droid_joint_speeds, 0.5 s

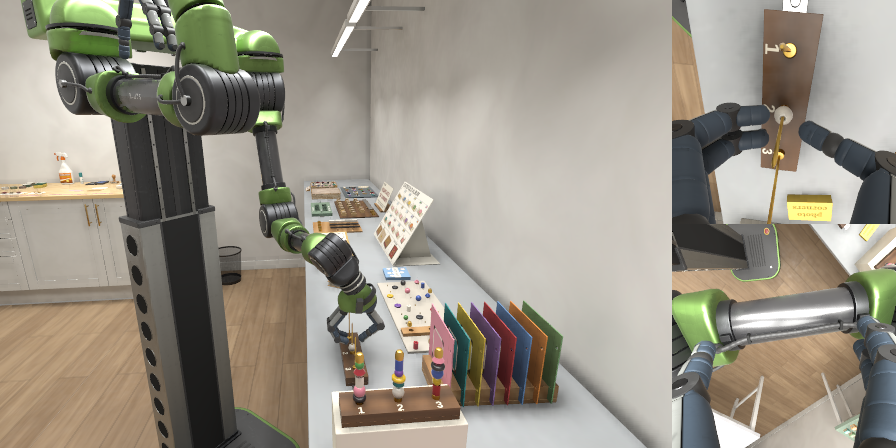R joints -2 78 129 -2 113 1, 267 -212 1560, 0 0 -100, 100 0 0, 126, tips 0 -75 146, 12 74 147, -12 74 147. L joints -25 10 86 -34 -85 -114, 518 72 914, -10 -2 -100, 74 67 -8, 24, tips 0 21 129, 12 -20 131, -12 -20 130. Torso joints 762. Base. Camera 983 -590 1437, -59 76 -27, 79 61 -1

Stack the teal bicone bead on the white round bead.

[0.00, 0.00, 0.00, 0.00, 0.00, 0.00, 0.00, 0.000, 0.000, 0.000, 0.000, 0.000, 0.000, 0.000, 0.000, 0.000, 0.22, 0.16, 0.27, -0.01, -0.30, -0.18, 0.88, 0.000, -0.007, -0.002, 0.000, 0.006, -0.001, 0.000, 0.005, -0.001, 0.000, 0.000, 0.000, 0.000]
